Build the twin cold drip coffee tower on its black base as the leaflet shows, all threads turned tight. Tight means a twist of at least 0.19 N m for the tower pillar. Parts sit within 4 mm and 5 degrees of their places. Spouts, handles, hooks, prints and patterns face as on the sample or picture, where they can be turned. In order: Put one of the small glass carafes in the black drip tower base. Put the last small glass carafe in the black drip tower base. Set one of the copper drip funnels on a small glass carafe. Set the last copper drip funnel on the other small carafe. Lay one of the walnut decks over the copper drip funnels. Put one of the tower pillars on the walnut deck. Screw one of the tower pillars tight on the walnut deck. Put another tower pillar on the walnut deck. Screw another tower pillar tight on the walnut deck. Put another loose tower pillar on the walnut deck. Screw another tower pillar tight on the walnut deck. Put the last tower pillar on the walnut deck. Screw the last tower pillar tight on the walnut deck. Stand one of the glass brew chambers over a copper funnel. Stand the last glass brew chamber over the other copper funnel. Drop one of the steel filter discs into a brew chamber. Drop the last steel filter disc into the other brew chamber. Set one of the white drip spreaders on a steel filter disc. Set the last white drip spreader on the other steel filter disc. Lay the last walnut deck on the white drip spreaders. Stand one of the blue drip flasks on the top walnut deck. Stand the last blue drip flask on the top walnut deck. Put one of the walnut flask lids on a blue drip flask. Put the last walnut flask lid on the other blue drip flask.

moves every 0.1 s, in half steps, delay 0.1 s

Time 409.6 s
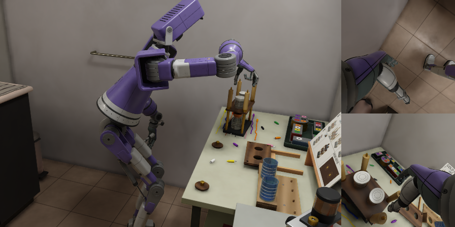C521 R609617661500600500600500493082t515498624i524595626m507595625r490540566e566578589 L472760744449560438471420447096t515512623i521394624m504394625r487393622e454653734

R510540429501460502500
R510540431501462502500
R510540431500462500500
R510542431500462500500
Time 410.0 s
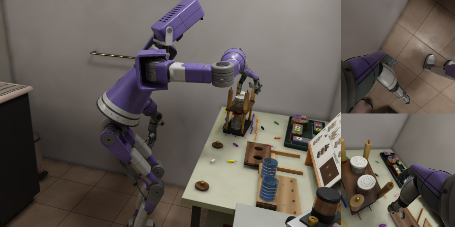C521 R611623648500600500598500518082t515498624i524595626m507595625r490540566e560584570 L472760744449560438471420447096t515512623i521394624m504394625r487393622e453653734

R510542431500462500500
R511540433500462500500
R512540430500462500500e460518451
R512540430500462500500e461514457
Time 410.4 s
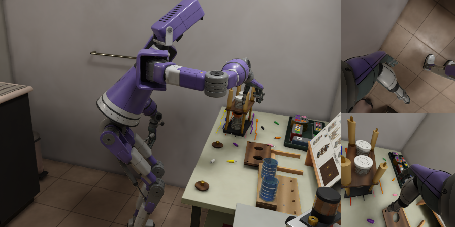C521 R613632634500600500590500544082t515498624i524595626m507595625r490540566e552590557 L472760744449560438471420447096t515512623i521394624m504394625r487393622e453653734

R512540430500460500500
R510542431500460500500
R510540431500460500500
R510542431500462500500
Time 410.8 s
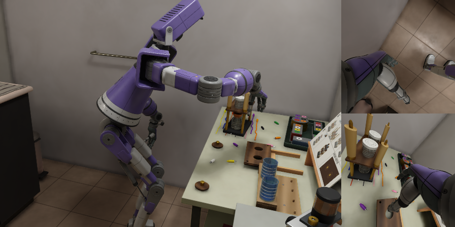C521 R615641618500600500572500570082t515498624i524595626m507595625r490540566e545594549 L472760744449560438471420447096t515512623i521394624m504394625r487393622e453653734

R511542433499462498500
R510548431499460498500
R510556431498460501500
R509572440498464501500
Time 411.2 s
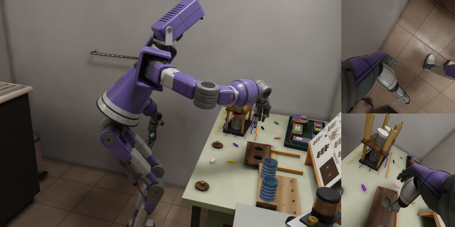C521 R617650604500600500550500586082t515498624i524595626m507595625r490540566e542599548 L472760744449560438471420447096t515512623i521394624m504394625r487393622e453653734

R507586448500470500500e514534521
R505584465499480498500
R503572481498488499500
R502552491
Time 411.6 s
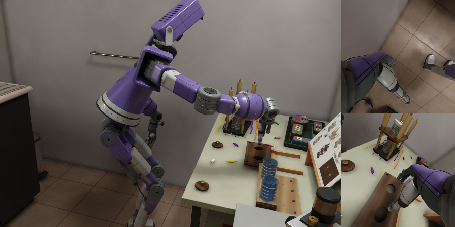C521 R619666593500600501531499595082t515498624i524595626m507595625r490540566e545606552 L472760744449560438471420447096t515512623i521394624m504394625r487393622e453653734

R501534496
R500514500
hold
R500500500
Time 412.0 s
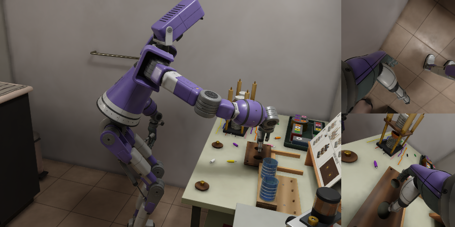C521 R619674592500600500529500596082t515498624i524595626m507595625r490540566e546610554 L472760744449560438471420447096t515512623i521394624m504394625r487393622e453653734

hold
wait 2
R500512500t500505500i500496500m500495500
R500526500
R498538501t500505500i500496500m500495500
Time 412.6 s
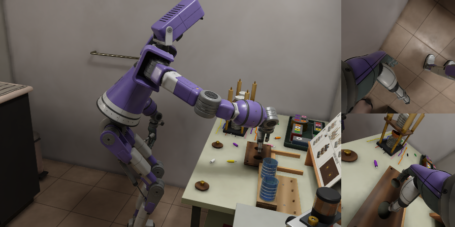C521 R619676592500600500529500596077t515501624i524593626m506593625r490540566e546610554 L472760744449560438471420447096t515512623i521394624m504394625r487393622e453653734

R500538500t500505500i500496500m500495500
R499532498t500505500i500496500m500495500
R500520500t500505500i500496500m500495500
R500510500t500504500i500496500m500495500
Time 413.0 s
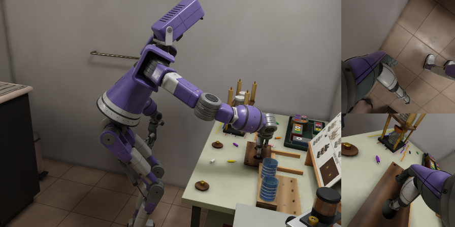C521 R619682591500600500529500596066t515507624i524588626m506586625r490540566e546614556 L472760744449560438471420447096t515512623i521394624m504394625r487393622e453653734

R500504500t500504500i500496500m500495500
Rt500504500i500496500m500495500
Rt500504500i500496500m500495500
Rt500499500i500496500m500501500
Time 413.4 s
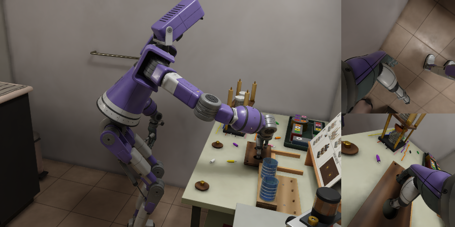C521 R619683592500600500529500596056t515511624i524583626m507581626r490540566e546615557 L472760744449560438471420447096t515512623i521394624m504394625r487393622e453653734

R500500500i500495500m500501500
Ri500495500
Ri500499500
Rt500511499i500496499m500494499r500500499
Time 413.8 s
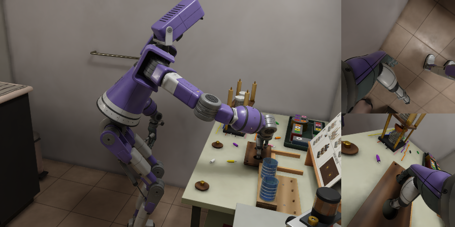C521 R619683592500600500529500596056t515510624i524578626m507582626r490540566e546615557 L472760744449560438471420447096t515512623i521394624m504394625r487393622e453653734

Rt501523497i499491498m499489497r500500497
Rt502530494i499487497m499486496
Ri499487498r500500497
Rt502529494i499484498m499485497r500500497
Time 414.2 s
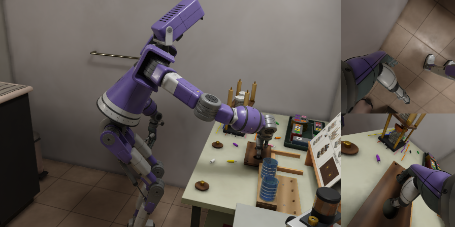C521 R619684591500600500529500596050t515514624i523577625m507579625r490541563e546615557 L472760744449560438471420447096t515512623i521394624m504394625r487393622e453653734

R500494500
R500488500r500500497
R500480500
R500472500i500485497r500501497
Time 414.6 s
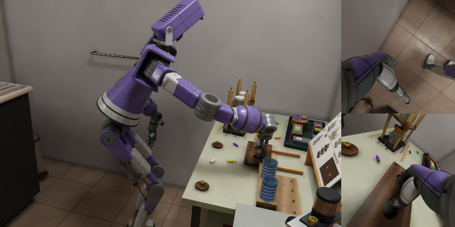C521 R619682592500600500529500596049t515514624i522577626m507578625r490541559e546614556 L472760744449560438471420447096t515512623i521394624m504394625r487393622e453653734

R500452500e498474486
R501430502e497462482
R500404500r500501499e496456478
R500392500e497454480
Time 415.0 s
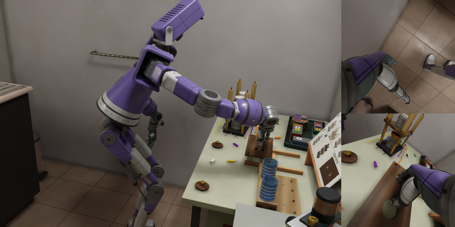C521 R619673592500600500529500596049t515514624i522577625m507578625r490542557e545609553 L472760745449560438471420447096t515512623i521394624m504394625r487393622e453653734

R500382500e500450484
R500380500e501450489
R500384500e505452495
R501380502e506452498
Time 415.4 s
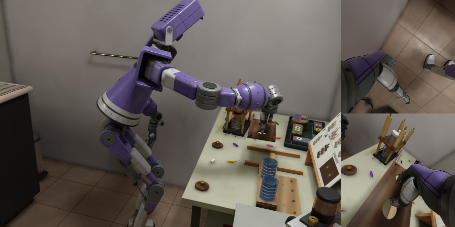C521 R619647591500600499529500596049t515513624i522577625m507578625r490542556e544600550 L472760745449560438471420447096t515512623i521394624m504394625r487393622e453653734

R500382506e509452504
R498384517
R497402544
R495418574502502501500
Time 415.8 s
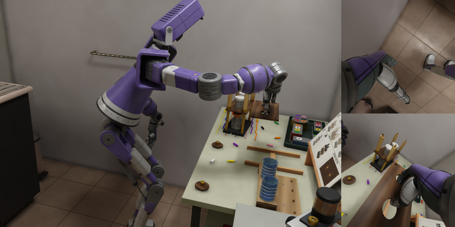C521 R619623594500600500529500596049t515513624i522577625m507578625r490542556e546590550 L472760744449560438471420447096t515512623i521394624m504394625r487393622e453653734

R495450597501504502500
R494474607500506500500e522482527
R493490614500506500500e523486531
R491494619502506499500e529488538
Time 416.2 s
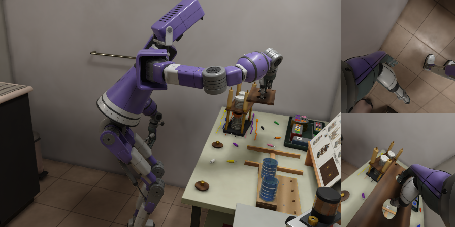C521 R618614614500600500532500595049t515513624i522577625m507578625r490542556e550585555 L472760744449560438471420447096t515512623i521394624m504394625r487393622e453653734

R492496618e531492546
R492496618500504500500e533490553
R492494618499506498500e532484558
R492500616500506500500
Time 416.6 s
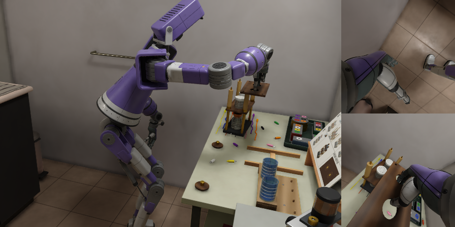C521 R616613638499600500535501594049t515513624i522577625m507578625r490542556e557582565 L472760745449560438471420447096t515512623i521394624m504394625r487393622e454653734

R491494619502506499500
R492496616502506499500
R491496614t501530493i501485497r500501499e526484580
R493496612500504500500e521482585
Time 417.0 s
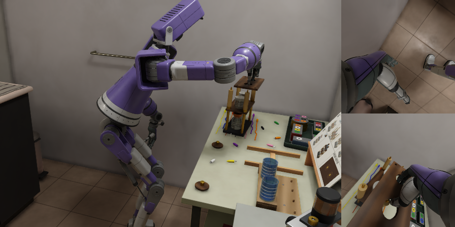C521 R614613663500600500539500592049t515513624i522577625m507578625r490542556e564580580 L472760744449560438471420447096t515512623i521394624m504394625r487393622e453653734

R494500599499504498500e514484577
R494506578499504498500
R497516549
R499518521502502499500
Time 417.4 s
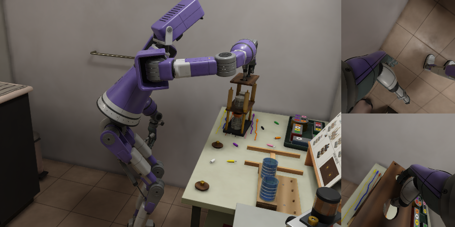C521 R613613682500600499542501591049t514514624i523576625m507578625r490543556e567577596 L472760745449560438471420447096t515512623i521394624m504394625r487393622e454653734

R499514504
hold
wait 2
Rt503530493i500486497
hold
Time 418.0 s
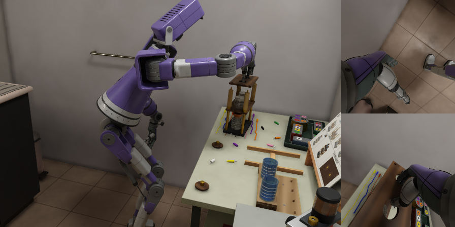C521 R613616683500600500542500591049t514514624i523576625m507578625r490543556e568579597 L472760744449560438471420447096t515512623i521394624m504394625r487393622e454653734

hold
R499502498
R499506496500502500500
R499512496
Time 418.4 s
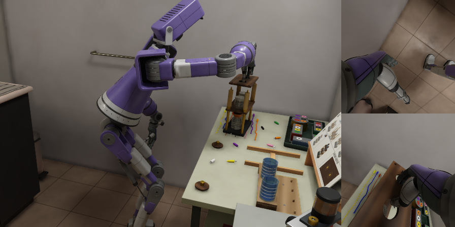C521 R613616683500600500542500591049t515514624i523577625m507578625r490543556e568579597 L472760744449560438471420447096t515512623i521394624m504394625r487393622e454653734

R498516499
R498518501
R500516500t504529493m498486496
R500516500
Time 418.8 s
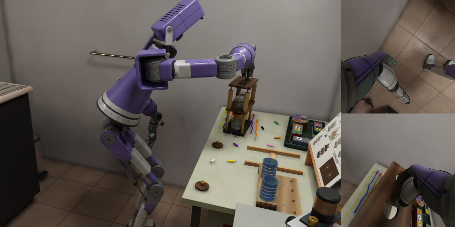C521 R613619683500600500543500590049t515514624i523577625m507578625r490543556e568580596 L472760744449560438471420447096t515512623i521394624m504394625r487393622e454653734

R500516500
R500516500
R500516500
R500510500
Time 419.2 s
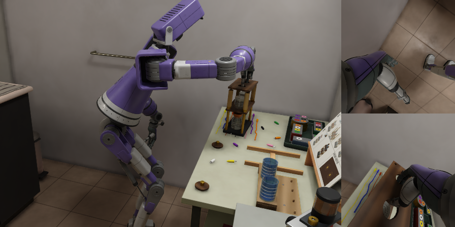C521 R613623683500600500543500590049t515514624i524577625m507578625r490543556e568582596 L472760744449560438471420447096t515512623i521394624m504394625r487393622e454653734

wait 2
R500500500t502523496i500489498m498489497
Rt501508499i500496499m499496499
Rt500499500i500501500m500501500
Rt500499500i500501500m500501500
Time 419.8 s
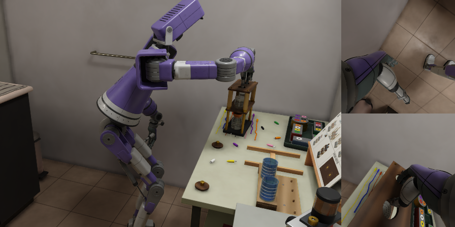C521 R613624683500600500543500590050t515513624i523577625m507579625r490543556e568583596 L472760744449560438471420447096t515512623i521394624m504394625r487393622e454653734

Rt500499500i500502500m500502500
Rt500498500i500502500m500502500
Rt500495500i500506500m500505500r500499502
Rt500491500i500511500m499511500r500499505
Rt500488500i500514500m499514500r500499505
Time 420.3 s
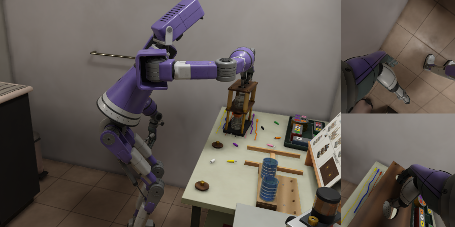C521 R613624683500600500543500590058t515509624i523581625m508582625r490543556e568583596 L472760744449560438471420447096t515512623i521394624m504394625r487393622e454653734

Rt500487500i500514500m499514500r500499505
Rt500492500m500508500r500499505
Rr500499504
Rr500499503
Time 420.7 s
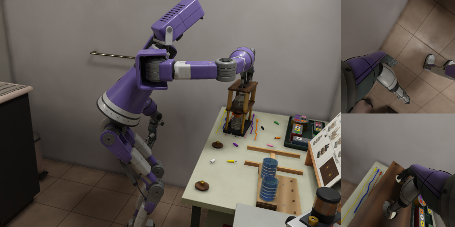C521 R613624683500600500543500590089t515495624i523598625m507599626r490541563e568583596 L472760744449560438471420447096t515512623i521394624m504394625r487393622e454653734

R500498500
R500496500
R500488500
R500478500
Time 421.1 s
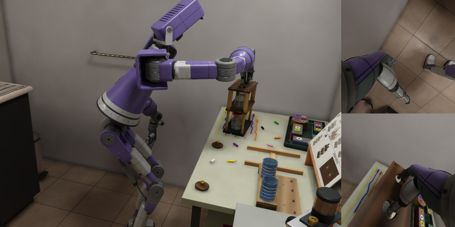C521 R613624683500600500543500590090t515494624i523599625m507599626r490540566e568583596 L472760744449560438471420447096t515512623i521394624m504394625r487393622e454653734

R499456496
R499440488e494462493
R501438456500504500500e492462469
R501454425500506500500
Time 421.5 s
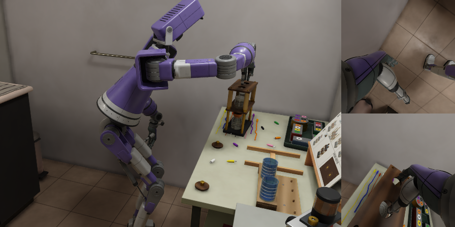C521 R613615682500600500543500590090t515494624i523599625m507599626r490540566e567579596 L472760745449560438471420447096t515512623i521394624m504394625r487393622e454653733

R500484399500508500500
R500506392500508500500
R499524390498508501500e469518409
R499528388498508501500e464514412
